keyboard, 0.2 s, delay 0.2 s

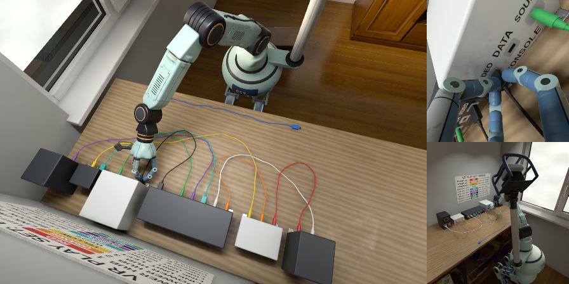R -330 820 229, -23 61 -76, 18 80 58, 10, tips 0 -4 139, 17 5 144, -16 5 144. Base. Camera 1649, -5 91 41, 100 6 0

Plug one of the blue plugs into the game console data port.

> d6 r15 w16 e2 l1 z8 thumb 0 -6 3 index 0 1 1 middle 1 2 1
